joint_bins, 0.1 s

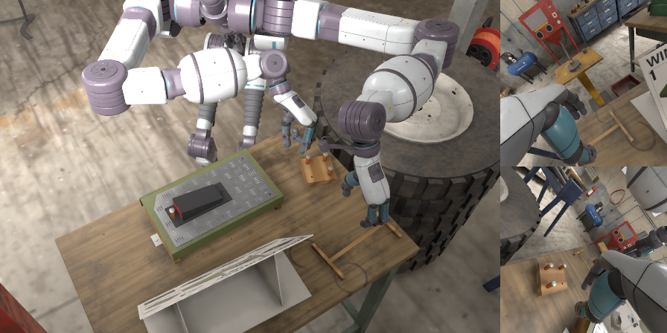R joints 129 1 -89 120 52 -78 53, 478 320 138, 33 -7 -94, 41 91 7, 16, tips 21 33 153, 23 83 155, 9 55 92. L joints 150 73 -106 104 74 -90 72, 707 506 208, -12 -12 -99, -72 -67 17, 68, tips 22 -13 153, 33 -102 155, 9 -102 154. Torso joints 354. Base. Camera 1430 372 1255, -60 -12 -79, -19 98 0

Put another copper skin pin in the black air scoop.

126 122 124 126 124 129 130 33 128 128 128 128 128 128 128 128 128 128 128 128 129 128 128 128 147 128 128 128 128 128 128 128 128 128 129 128 128 128
